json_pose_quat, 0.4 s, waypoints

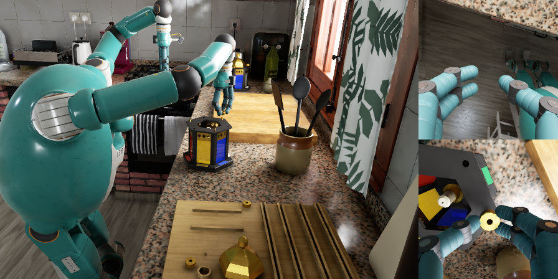R 506 89 185, 1 2 -100, 66 75 2, 16, tips 0 -17 145, 12 16 146, -12 15 147. L 299 369 281, 0 0 -100, 1 -100 0, 24, tips 0 21 146, 12 -20 146, -12 -20 147. Base. Camera 302 -1084 580, 12 91 -40, 99 -12 3
{"right": {"position": [0.506, 0.089, 0.185], "rotation": [0.003, 0.352, 0.936, 0.011], "gripper": 0.016, "thumb": [0.000, -0.017, 0.145], "index": [0.012, 0.016, 0.146], "middle": [-0.012, 0.015, 0.147]}, "left": {"position": [0.299, 0.369, 0.281], "rotation": [0.001, -1.000, -0.005, 0.000], "gripper": 0.024, "thumb": [0.000, 0.021, 0.146], "index": [0.012, -0.020, 0.146], "middle": [-0.012, -0.020, 0.147]}, "base": [0.000, 0.000, 0.000]}

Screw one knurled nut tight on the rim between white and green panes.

{"right": {"position": [0.506, 0.089, 0.171], "rotation": [0.004, 0.352, 0.936, 0.008], "gripper": 0.001, "thumb": [0.000, -0.007, 0.142], "index": [0.012, 0.008, 0.143], "middle": [-0.012, 0.006, 0.144]}, "left": {"position": [0.299, 0.369, 0.280], "middle": [-0.012, -0.019, 0.146]}}
